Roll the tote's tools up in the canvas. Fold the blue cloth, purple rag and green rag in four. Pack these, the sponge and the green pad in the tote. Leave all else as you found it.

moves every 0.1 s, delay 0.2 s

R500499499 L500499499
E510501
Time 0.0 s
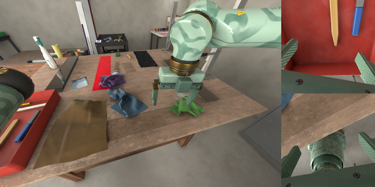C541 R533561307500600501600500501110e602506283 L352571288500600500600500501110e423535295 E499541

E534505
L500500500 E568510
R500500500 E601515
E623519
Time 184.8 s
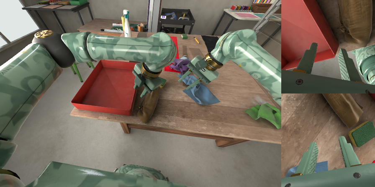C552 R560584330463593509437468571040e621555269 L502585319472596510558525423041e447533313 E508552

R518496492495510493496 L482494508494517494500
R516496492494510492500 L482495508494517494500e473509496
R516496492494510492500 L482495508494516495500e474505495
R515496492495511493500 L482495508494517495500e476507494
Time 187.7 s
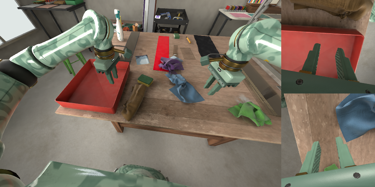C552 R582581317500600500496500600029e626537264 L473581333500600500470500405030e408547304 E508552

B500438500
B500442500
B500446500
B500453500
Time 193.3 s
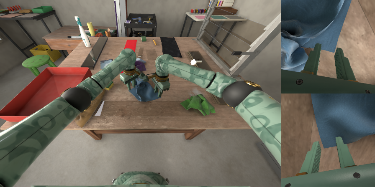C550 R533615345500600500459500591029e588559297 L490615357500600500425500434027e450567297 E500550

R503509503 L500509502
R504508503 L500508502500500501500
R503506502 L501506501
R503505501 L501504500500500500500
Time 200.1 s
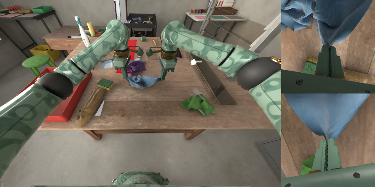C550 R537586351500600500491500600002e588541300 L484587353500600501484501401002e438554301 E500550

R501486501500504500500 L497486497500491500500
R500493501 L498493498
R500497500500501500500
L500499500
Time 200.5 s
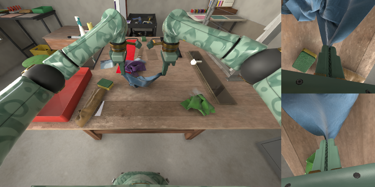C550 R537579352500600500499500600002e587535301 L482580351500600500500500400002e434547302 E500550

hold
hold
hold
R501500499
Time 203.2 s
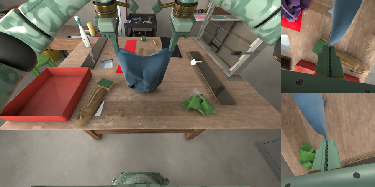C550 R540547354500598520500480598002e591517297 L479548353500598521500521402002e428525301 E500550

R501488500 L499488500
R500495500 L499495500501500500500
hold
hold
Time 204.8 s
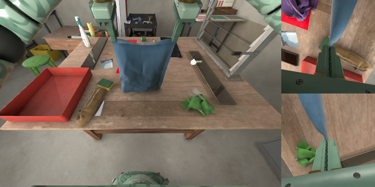C550 R541539355500597526500474597002e591513296 L478539354500597526500526403002e428520300 E500550

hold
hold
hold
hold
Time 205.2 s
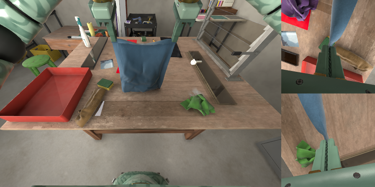C550 R541539355500597526500474597002e591513296 L478539354500597526500526403002e428520300 E500550

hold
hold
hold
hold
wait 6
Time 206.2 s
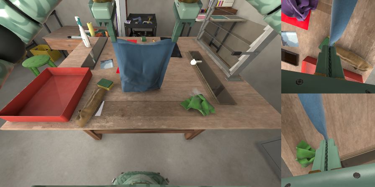C550 R541539355500597526500474597002e591513296 L478539354500597526500526403002e428520300 E500550

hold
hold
R500499494 L500499494
R500498488 L500498488
R500497480 L499497480
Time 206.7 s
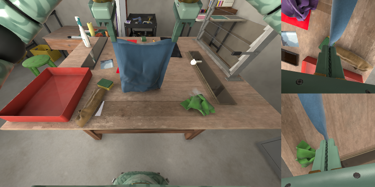C550 R541539355500597526500474597002e591513296 L478539354500597526500526403002e428520300 E500550

R500497474 L499497475
R499497472 L499497472
R500497472500501500500 L499497472
R500497472 L498498472
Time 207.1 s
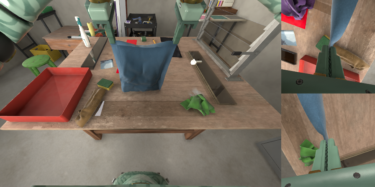C550 R541538348500597526500474597002e595511294 L478539347500596527500527404002e423518298 E500550

R500497472 L499498472
R499497472 L499497472e489492493
R499497472e509495493 L499497472e489493494
R500497473 L499497472e490492494
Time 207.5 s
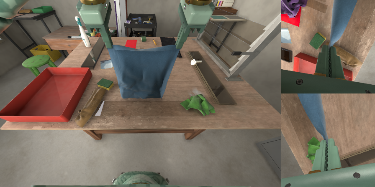C550 R540537336500596527501473596002e601508290 L477538336500596527500527404002e417514295 E500550

R500498473 L499497473
R499497472 L499497473
R499496472 L499497472
R500497472 L499497472
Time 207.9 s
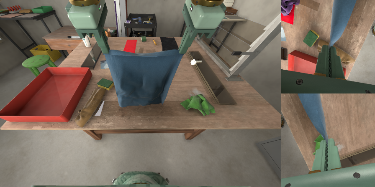C550 R540536325500596527501473596002e605506286 L477537324500596526500526404002e413511292 E500550

R500498474 L499497474
R500498478 L499498478
R500498484 L499498484
R500499491 L499499491
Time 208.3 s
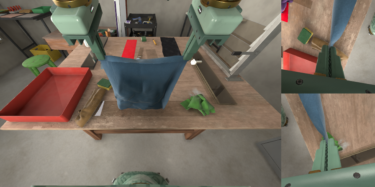C550 R540535314500596527501473596002e607502282 L477536313500596526500526404002e409506288 E500550

hold
hold
hold
hold
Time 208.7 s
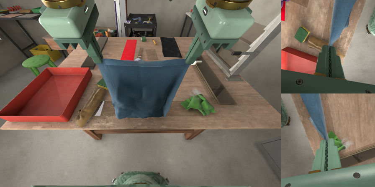C550 R540535310500597526501474597002e608500281 L476535309500597526500526403002e408505287 E500550

hold
hold
B500504500
B500514500
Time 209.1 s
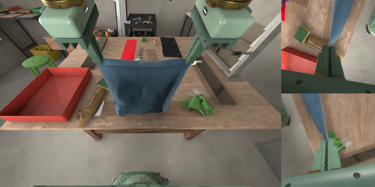C550 R540535310500597526501474597002e608500281 L476535309500597526500526403002e408505287 E500550

B500528499
B500538499
B500539499
B500532499
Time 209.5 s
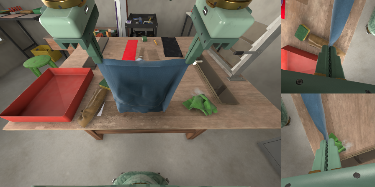C550 R540535310500597526501474597002e605501281 L476535309500597526500526403002e406504287 E500550

B500518499
hold
hold
hold
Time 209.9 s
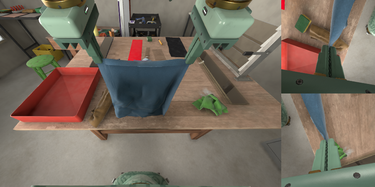C550 R540535310501597526501474597002e609500281 L477536309501597526500526403002e409505287 E500550

hold
hold
hold
hold
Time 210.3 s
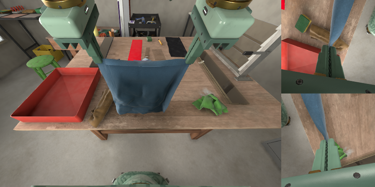C550 R540535310500597526501474597002e608500281 L476536309500597526500526403002e409505287 E500550

hold
hold
hold
hold
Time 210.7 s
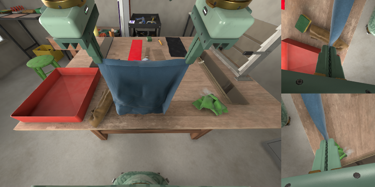C550 R540535310500597526501474597002e608500281 L476536309500597526500526403002e408505287 E500550

hold
hold
hold
hold
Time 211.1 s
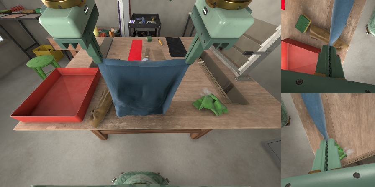C550 R540535310500597526501474597002e608500281 L476536309500597526500526403002e408505287 E500550

hold
hold
hold
hold
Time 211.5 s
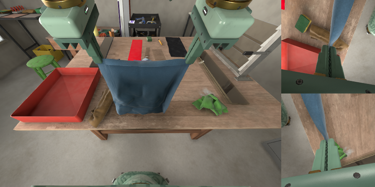C550 R540535310500597526501474597002e608500281 L476536309500597526500526403002e408505287 E500550

R500503504 L500503504
R499507509 L499507509
R498513515 L499513515
R498516519 L498516519
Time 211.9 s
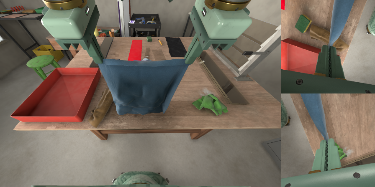C550 R540536311500597526501474597002e608501281 L476536310500597526500526403002e408505287 E500550

R499518521 L499518521
R499518521501499500500 L499518521501500500500
R499518521 L500518520
R500518521 L500518520
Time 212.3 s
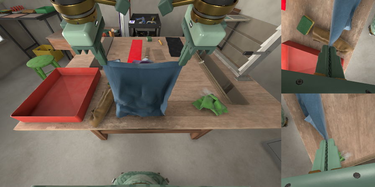C550 R539543319500597526500474597002e607506285 L476543318500597525500525403002e409512290 E500550

R500518521 L500518521
R500518520 L500518521e505523508
R500518520 L500518521
R500518521 L500518521
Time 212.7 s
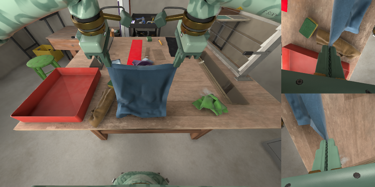C550 R539550328500597526500474597002e605513289 L476551327500597526500526403002e410520293 E500550

R500518521 L500518521
R500518520 L500518520
R500518520 L500518520
R500518521 L500518521
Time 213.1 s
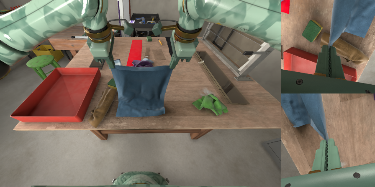C550 R539558337500597526500474597002e603520292 L476559336500597526500526403002e412528296 E500550

R499519521 L501518521
R499519521 L501518521
R500518520 L500518521e510521503
R500517520 L500518520
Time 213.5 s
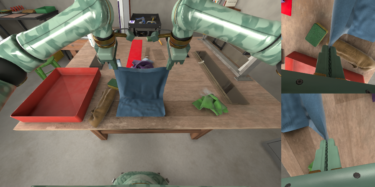C550 R539567347500597526500474597002e599529296 L476568346500597526500526403002e416538298 E500550

R500518520e490519505 L500518520
R499518521 L500518521
R500519521 L500519521
R499518521 L500518521
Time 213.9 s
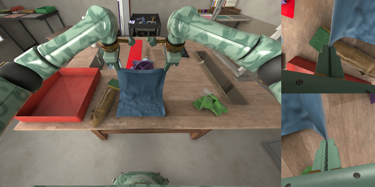C550 R539575355500597526500474597002e596534298 L476575354500597526500526403002e420544299 E500550

R500518520 L501518520
R499518520 L501518520
R500518521502500501500 L501518521502500499500
R499518521 L500518521
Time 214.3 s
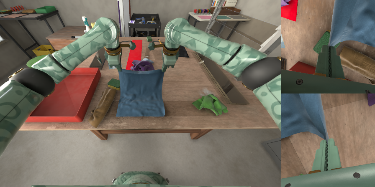C550 R539583363501597526500474597002e591540299 L476584363500597526500526403002e425549300 E500550

R499518521 L500518521
R499517521 L501517521
R500517521 L501517521
R500517520 L501517520
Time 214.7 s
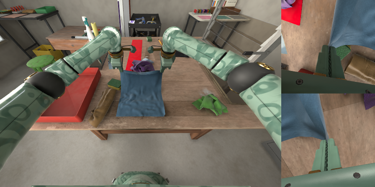C550 R539591372500596526500474596002e585545301 L475592372500596526500526404002e432553301 E500550

R499514517502500500500 L501514517502500500500
R499510512 L501509512
R499504506 L500504506
hold
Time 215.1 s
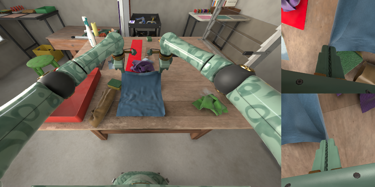C550 R539598380500596527500473596002e576548302 L476599379500596527500527404002e440553302 E500550

hold
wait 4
R499498500
hold
R499499499 L499499500
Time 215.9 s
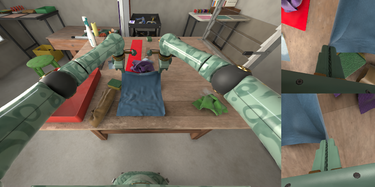C550 R539599381500596528500472596002e574548302 L476599380500596528500528404002e441553302 E500550

hold
L500499499
hold
hold
hold
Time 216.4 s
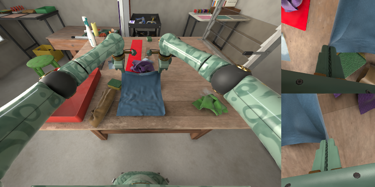C550 R539598381500596528500472596002e574548302 L475599380500596528500528404002e441553302 E500550

R500498495 L500498495
R500498490 L500497490
R501497484 L499496484
R501496480501500500500 L499496480501500500500
R501495478 L499496478
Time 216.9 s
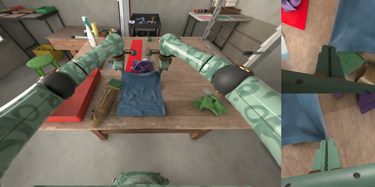C550 R539598379500596528500472596002e578549302 L475599378500596528500528404002e437555301 E500550

R501496477 L499496477
R501496477500500500500 L499495477500499500500
R500497477 L499496477501499500500
R500497477501500500500 L500497477
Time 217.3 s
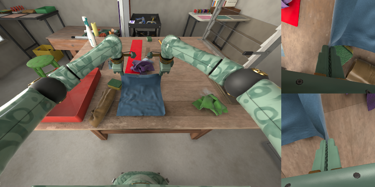C550 R539597371500596530500470596002e586550300 L475597370500596530500530404002e430558299 E500550

R500498477 L500498477
R501500478 L500500477500500500500
R501502478 L499502478
R501504478 L499503478
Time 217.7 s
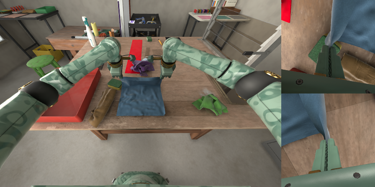C550 R539596361500595531500469595002e595550297 L475596360500595531501531405002e421560296 E500550

R500505478 L500504478
R500506478 L500506478
R500506478 L500507478
R501506478 L500507478
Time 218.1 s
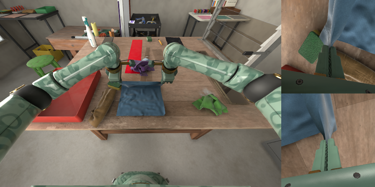C550 R539597353500595531500469595002e599551295 L475598352500595531501531405002e417561294 E500550

R501506478 L500506478
R500507478 L500507479
R500508479 L500508479
R500509479 L500509479
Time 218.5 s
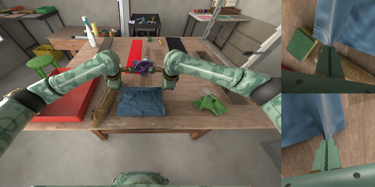C550 R539600344500595531500469595002e603552293 L475601343500595531500531405002e413563292 E500550

R500509479499500500500 L500509479499500500500
R500510479498500500500 L500510480498500500500
R500511480498500500500 L500511480498500500500
R500511480498500500500 L500511480498500500500
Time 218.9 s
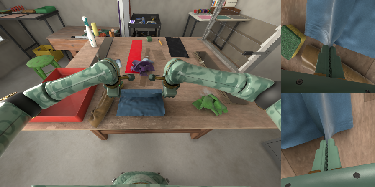C550 R539604334500595530500470595002e606554290 L475605333500595530501530405002e409565289 E500550

R500511480498500500500 L500511480498500500500e496509494
R500511480498500500500 L500512481498500500500
R500511481498500500500 L500512482498500500500
R500509484 L500509485
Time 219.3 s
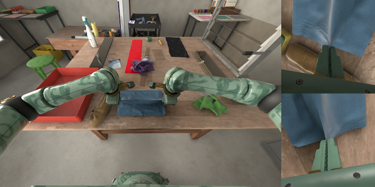C550 R539609326500596528500472596002e608556288 L475610325500596528500528404002e408568286 E500550

R500507488499500500500 L500506488499500500500
R500503493 L500503493
hold
hold
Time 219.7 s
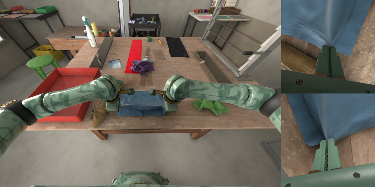C550 R539613320500597526500474597002e609558287 L475613320500597526501526403002e407570285 E500550

hold
R500501499499500500500 L500501499499500500500
R500502499497500500500 L500502498498500500500
R500504498496500500500 L500504497496500500500
R500505497495500500500 L500505496495500500500
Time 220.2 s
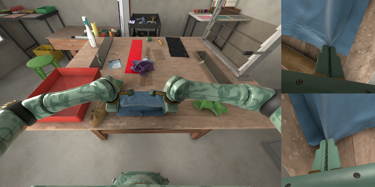C550 R539613320500597525500475597002e609558287 L475613319500597525500525403002e407570285 E500550

R500506495494500500500 L500506496494500500500
R500505496494500500500 L499506496494500500500
R500505496494500500500 L500506495494501500500
R500505497494500500500 L500506496494501500500
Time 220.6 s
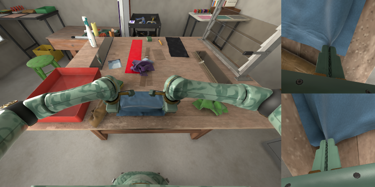C550 R539615319500599517500483599002e608558288 L475616318500598517501517402002e407570285 E500550

R500505497495500500500 L500505496495500500500
R500503497496500500500 L500503497496500500500
R500501498
hold
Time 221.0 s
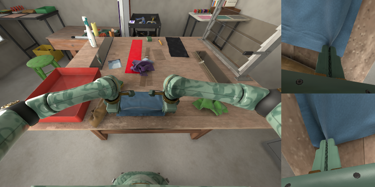C550 R539617318500599510500490599002e607559288 L475618316500599511500511401002e408570285 E500550

hold
R500500497500500500510 L500500497499499500510
R501499494499500500526 L499499494499499500526
R501498492497500500500 L499497492498500500500
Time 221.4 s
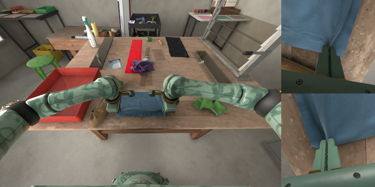C550 R539618317500600508500492600002e607559288 L475619316500600509500509400002e408570285 E500550

R500495492497500500500 L500495492497500500500
R500492495498500500500 L500493495497500500500
R500489497498500500500 L500490498
R500488499 L500488499499500500500
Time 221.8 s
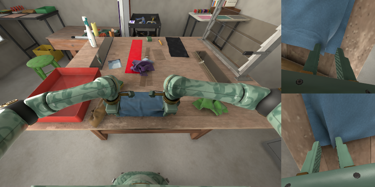C550 R539617314500600505500495600028e608558288 L475617313500600505500505400028e407569285 E500550

R500488500499500500500 L500487499499500500500
R500488500499500500500 L500487500498500500500
R500488500 L500488500
R500488500499500499500 L500488500499500500500
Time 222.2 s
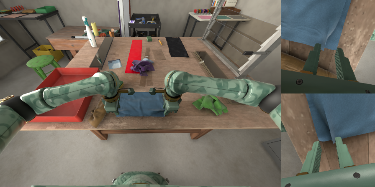C550 R539612314500600503500497600028e608555289 L475613313500600504500504400028e407566287 E500550

R500488499498500499500 L500488499499500500500
R500488499498500500500 L500488499
R500488500499500500503 L500488499499500500503
R500490500499500500500 L500490500499500500500
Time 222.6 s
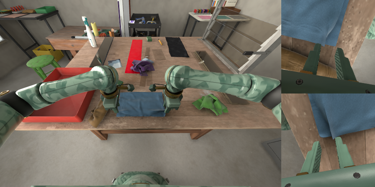C550 R539607314500600501500499600028e608551290 L475607313500600502500502400028e407561289 E500550

R500493500 L500493500e501498501
R500496500 L500496500499500500500
hold
R500499499
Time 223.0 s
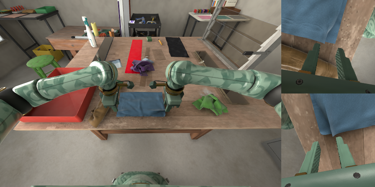C550 R539604314500600500500500600031e608549291 L475604313500600500500500400031e407560290 E500550

hold
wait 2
B500504500
B500515500
B500526500
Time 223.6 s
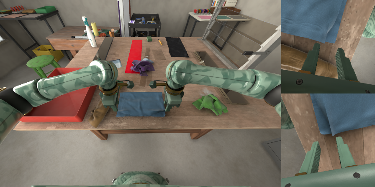C550 R539603314500600500500500600031e608548291 L475604313500600500500500400031e407559290 E500550

B500529500
B500520500
hold
hold
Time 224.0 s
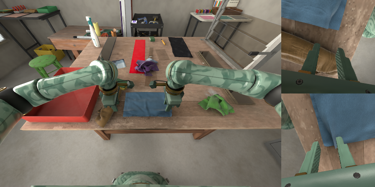C550 R540603314500600500500500600031e610548291 L475604313500600500500500400031e409559290 E500550

hold
hold
hold
hold
